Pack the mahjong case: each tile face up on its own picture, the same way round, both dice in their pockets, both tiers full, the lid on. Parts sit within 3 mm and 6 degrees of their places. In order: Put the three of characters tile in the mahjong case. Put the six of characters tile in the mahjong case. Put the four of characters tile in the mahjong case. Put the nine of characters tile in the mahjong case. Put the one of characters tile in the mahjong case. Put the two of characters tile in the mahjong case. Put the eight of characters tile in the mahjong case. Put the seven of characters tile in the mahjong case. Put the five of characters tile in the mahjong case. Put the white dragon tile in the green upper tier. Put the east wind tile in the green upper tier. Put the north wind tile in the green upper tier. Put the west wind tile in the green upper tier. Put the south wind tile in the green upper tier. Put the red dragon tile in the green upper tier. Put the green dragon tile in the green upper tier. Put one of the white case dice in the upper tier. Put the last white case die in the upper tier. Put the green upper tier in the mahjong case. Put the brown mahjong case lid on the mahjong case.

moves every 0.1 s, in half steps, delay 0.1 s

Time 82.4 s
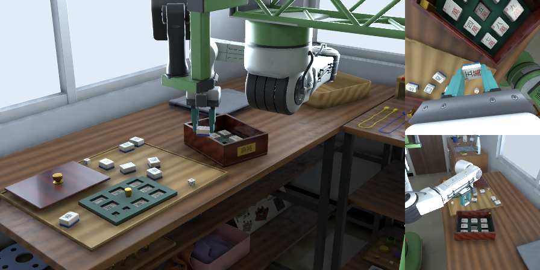C522 R501643610500600499597500476039e581592604

R567498608502594500500e536504478
R560504596502584500500e522508485
R541514569500558498500e508508494
R523518540500530498500
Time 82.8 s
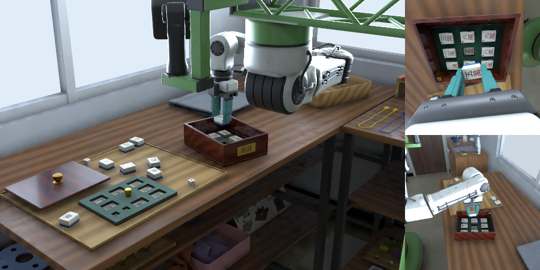C522 R514643632500600500563500422039e589593599

R509514516502510500500
R501506504502502500500
hold
hold
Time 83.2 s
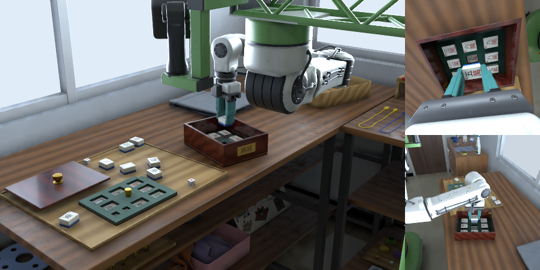C522 R516646635500600500556500417039e590594599

hold
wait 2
R500526500
R500556500
R500570500
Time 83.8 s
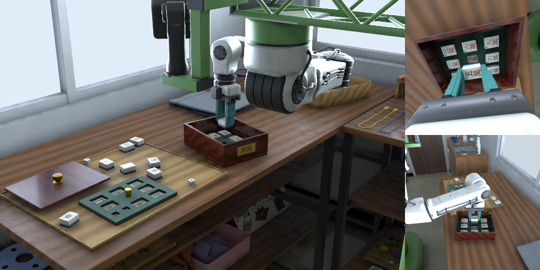C522 R516650635500600500557500418039e589595599

R500566498
R500550498
R500534500
R500520500
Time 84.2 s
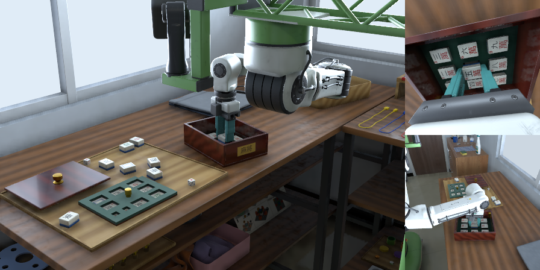C522 R516662635500600500557500418039e589602598

R500514500
R500508500
R500506500
R500504500
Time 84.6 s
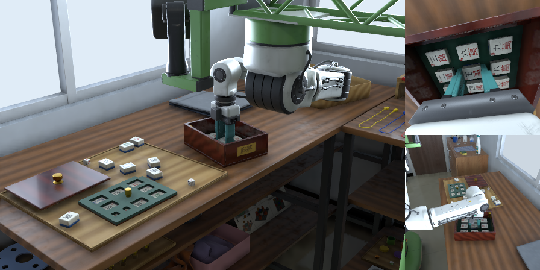C522 R516665635500600500557500418039e589604597

R500504500
hold
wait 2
R500498500500500500510
R500498500500500500509
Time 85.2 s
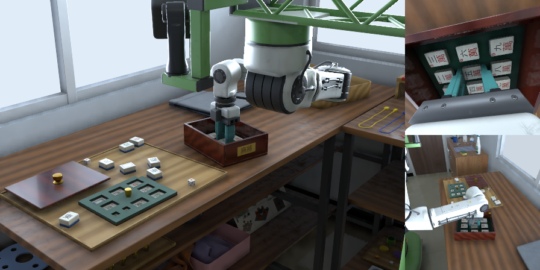C522 R516666635500600500557500418039e589604597

hold
hold
hold
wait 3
R500482500
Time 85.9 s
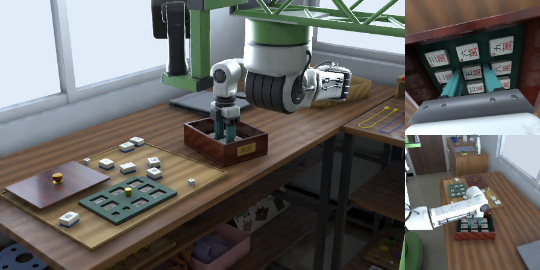C522 R516666635500600500557500418048e589604597

R500458500
R500428500
R495414497500498500500
R473424483500480500500
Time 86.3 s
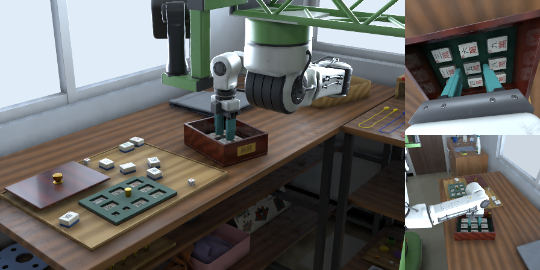C522 R516658635500600500556500417048e589600598

R448450467500462500500
R421480451500446500500
R403498440498438500500
R394510434498436500500e417510538
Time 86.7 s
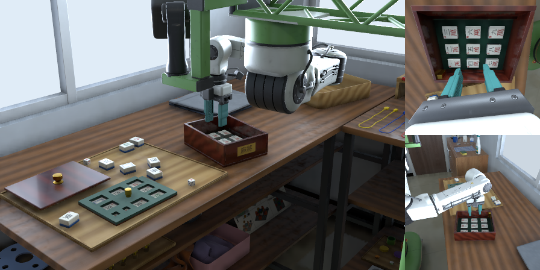C522 R506646629500600501575500433048e584593602

R394514434500436500500
R394518434500436502500
R394518436500436502500
R394520436500436500500
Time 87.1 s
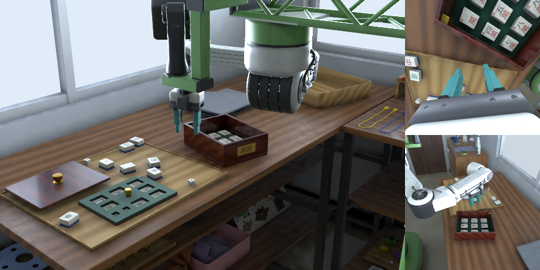C522 R484649615500600500597500475048e566595610

R394520434500436500500
R394518434500436500500
R396518437500436502500
R404520443500442502500
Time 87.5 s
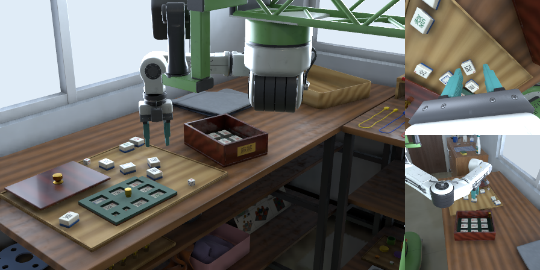C522 R461653601501600500598499522048e543595613

R419524450500450502500e414518490
R445524465500466500500
R470524481500482500500
R489514493
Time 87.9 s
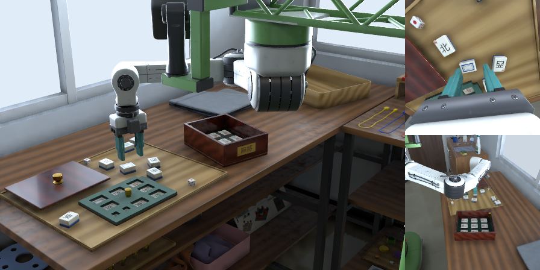C522 R444658591501600500583500555048e524598612

hold
R500500500
hold
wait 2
R500508500
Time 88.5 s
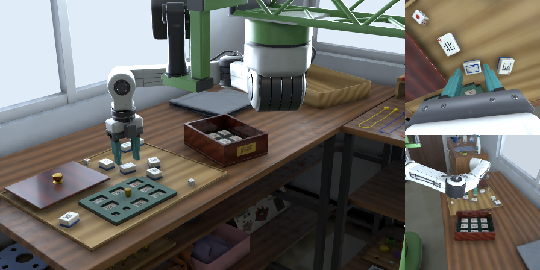C522 R443660590500600500582500557048e522599611

R500516500
R500522500
R502522500
R500520498
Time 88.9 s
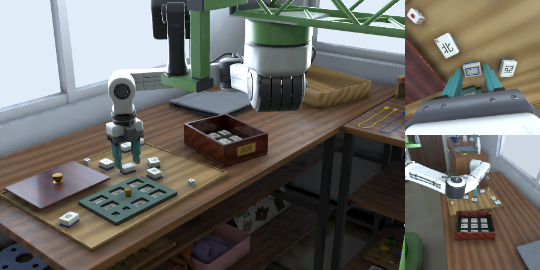C522 R443664590500600500582500557048e522600611

R500516500500500500480
R500510500
R500506500
hold
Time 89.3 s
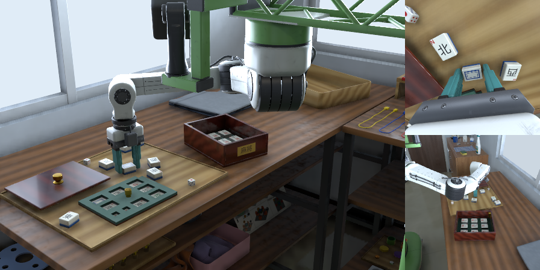C522 R443667590500600500582500557048e522602611

hold
hold
hold
hold
R502482500
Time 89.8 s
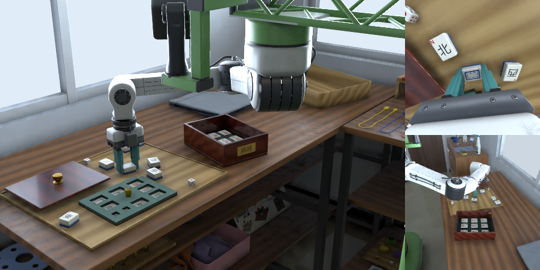C522 R443667590500600500582500557039e522602611

R499462496
R493448470500494500500
R482446436500488500500
R474456408500486500500
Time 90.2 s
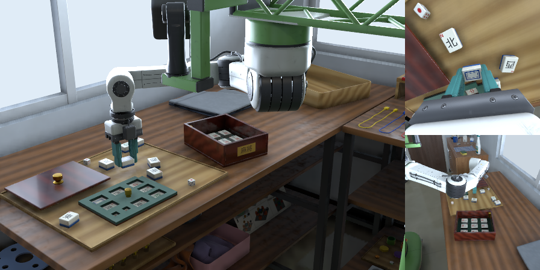C522 R442659586500600500580500560039e521599611

R468468390500484500500
R466478381500484500500
R468482382500484500500
R470488388500484500500
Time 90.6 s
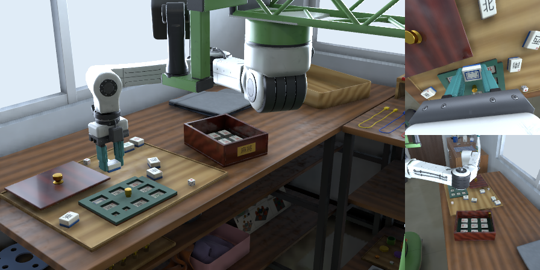C522 R435653563500600500573500568039e507595608

R473496403500486500500e430510465
R481506432e451514472
R489514460498496501500
R495510485
